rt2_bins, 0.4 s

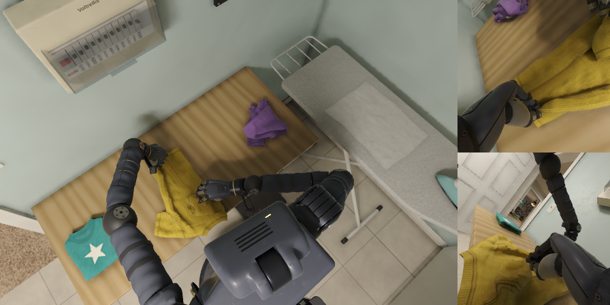R 377 -32 70, 34 53 -78, 42 65 63, 0, tips 12 46 121, 24 50 126, 2 52 126, -13 51 122, -27 53 109. L 618 25 36, 0 33 -94, 1 94 33, 0, tips 17 -37 125, 21 -51 126, 8 -49 127, -12 -47 122, -27 -49 109. Base. Camera 83 70 1266, 30 -24 -92, -63 -78 0

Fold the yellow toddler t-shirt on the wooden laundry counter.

0 125 115 114 130 127 113 255 127 129 128 128 127 128 128 128 128 128 128 128 128 128 128 128 126 120 136 129 128 255 128 128 128 128 128 128 128 128 128 128 128 128 128 128 128 128 128 128
